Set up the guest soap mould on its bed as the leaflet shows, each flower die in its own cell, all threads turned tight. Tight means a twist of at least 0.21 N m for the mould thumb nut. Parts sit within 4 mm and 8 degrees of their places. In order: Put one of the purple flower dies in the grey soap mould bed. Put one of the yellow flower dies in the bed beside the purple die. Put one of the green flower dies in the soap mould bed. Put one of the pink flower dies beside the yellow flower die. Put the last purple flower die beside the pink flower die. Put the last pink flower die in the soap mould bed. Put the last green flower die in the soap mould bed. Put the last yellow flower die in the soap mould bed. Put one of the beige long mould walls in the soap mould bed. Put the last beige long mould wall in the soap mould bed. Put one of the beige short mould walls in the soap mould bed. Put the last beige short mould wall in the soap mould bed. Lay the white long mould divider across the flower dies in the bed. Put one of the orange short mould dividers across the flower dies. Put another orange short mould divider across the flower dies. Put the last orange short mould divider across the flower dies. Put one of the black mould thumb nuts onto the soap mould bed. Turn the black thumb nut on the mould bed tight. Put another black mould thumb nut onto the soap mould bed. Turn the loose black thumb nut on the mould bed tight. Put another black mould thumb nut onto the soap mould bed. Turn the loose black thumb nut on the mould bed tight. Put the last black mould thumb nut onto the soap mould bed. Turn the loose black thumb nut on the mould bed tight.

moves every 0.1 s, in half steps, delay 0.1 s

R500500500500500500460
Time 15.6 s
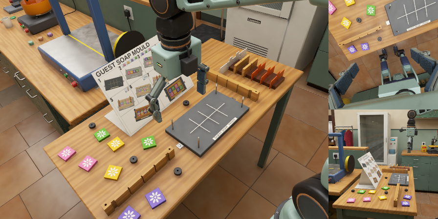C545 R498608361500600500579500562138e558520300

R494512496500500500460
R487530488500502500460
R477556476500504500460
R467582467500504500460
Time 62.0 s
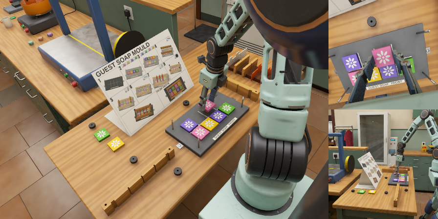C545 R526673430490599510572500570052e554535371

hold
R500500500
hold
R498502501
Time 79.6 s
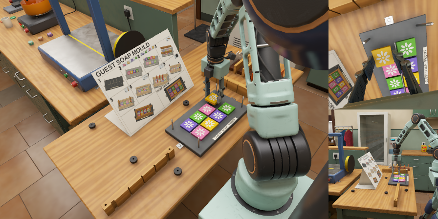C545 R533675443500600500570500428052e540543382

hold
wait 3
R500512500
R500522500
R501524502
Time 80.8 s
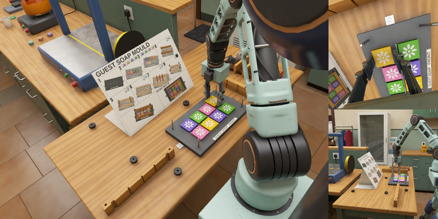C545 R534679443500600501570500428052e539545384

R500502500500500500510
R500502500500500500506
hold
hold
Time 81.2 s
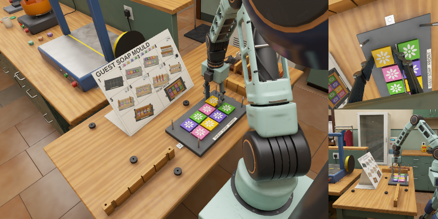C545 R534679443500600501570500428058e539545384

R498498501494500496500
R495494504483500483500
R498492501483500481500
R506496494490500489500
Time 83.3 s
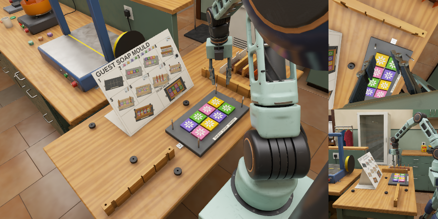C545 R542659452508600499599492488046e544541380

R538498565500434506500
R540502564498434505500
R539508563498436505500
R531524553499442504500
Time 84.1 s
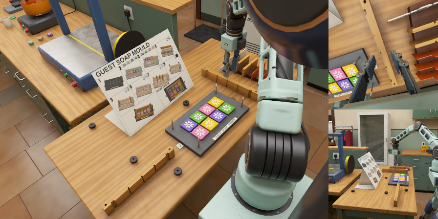C545 R556666474500600500574500567046e561559394

R499504498500496500500
hold
R500500500
R498502501
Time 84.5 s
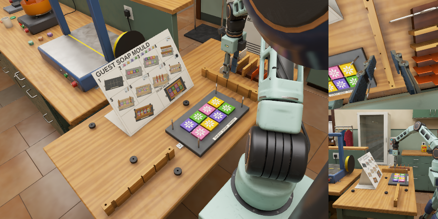C545 R556667474500600500571500570046e562560395

R498516501
R500532500
R499544498
R498546501
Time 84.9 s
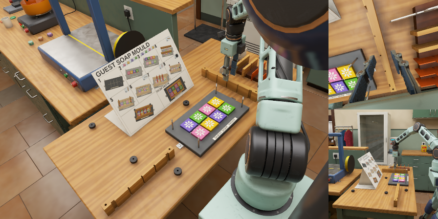C545 R556671474500600500572500570046e562562396

R498542501
R500532500
R502518499
R500508500500500500467
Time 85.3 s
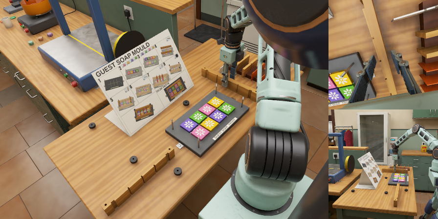C545 R556680474500600500572500570046e562566398

R500504500
hold
hold
R500500500
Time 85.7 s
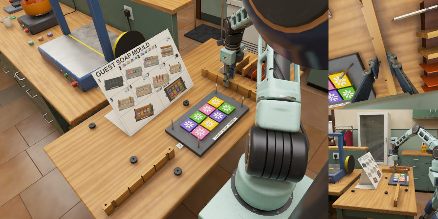C545 R556681474500600500571500570023e562567399

hold
hold
hold
hold
R500480500
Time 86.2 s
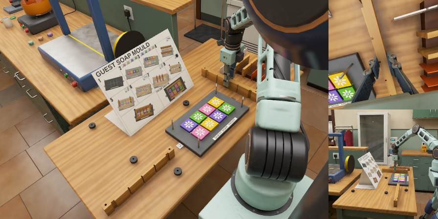C545 R556681474500600500572500570021e562567399

R500456500
R500428500502508499500
R500408494500522500500e498454471
R493398473500540500500e493438456
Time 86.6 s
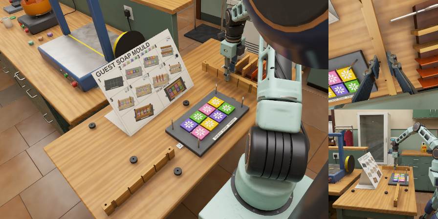C545 R556669473500600501575499566021e561562396

R486404448500554500500
R477428417500562500500
R473456395498564501500
R471474387498562501500
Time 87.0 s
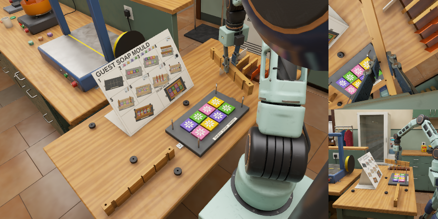C545 R552652459500600502596499529021e557545383

R470478385498562501500
R469480384496562501500
R469482384496562501500
R472490385498562501500
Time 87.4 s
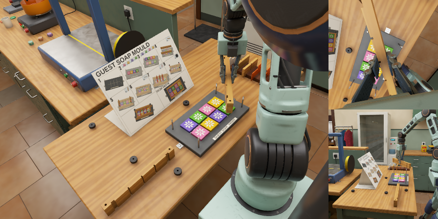C545 R545648437500600501599500487021e550530363

R472502385498562501500
R474524403498556501500
R484546429496548499500
R490552461496538501500
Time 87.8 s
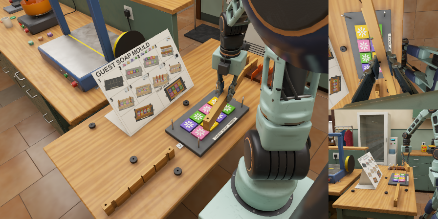C545 R538650411500600502580501440021e545523346

R495540485498524501500
R499520496500512500500
hold
hold
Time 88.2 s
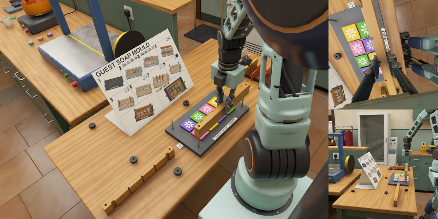C545 R537658408500600500570500428021e544524348

hold
hold
R497508499500498500500
R497516497
R497516499
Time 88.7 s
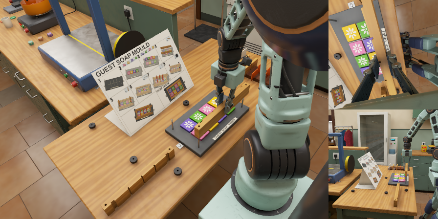C545 R537658408500600500570501428021e544524349

R500510500
R502508499
R500508500
R500506500
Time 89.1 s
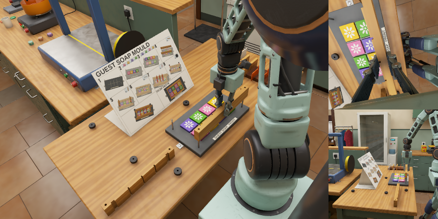C545 R537661408500600501570501429021e544525351

hold
hold
R499514498
R499530498
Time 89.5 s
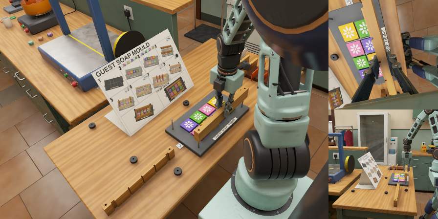C545 R537662408500600501570501429021e544525352

R502538499e506514536
R502540499
R500538500
R499532498500500500500
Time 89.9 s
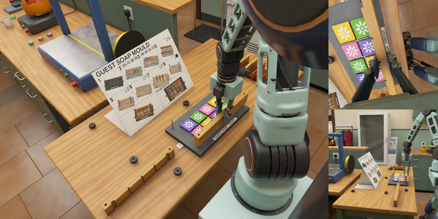C545 R537670408500600500570501428021e545528359

R500524500
R500516500
hold
hold
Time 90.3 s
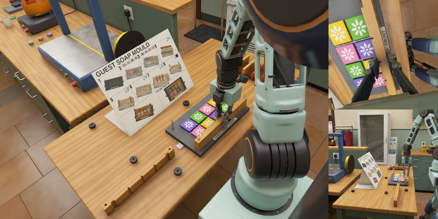C545 R537676408500600500570500428021e544531365

R500504500500500500512
hold
hold
R500500500
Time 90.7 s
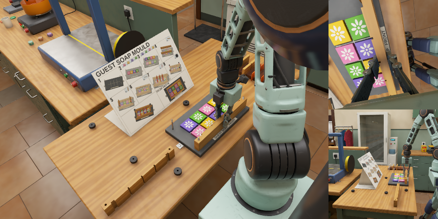C545 R537677407500600500570501428027e544531365

R500494500
R500478500
R497458497
R485436488
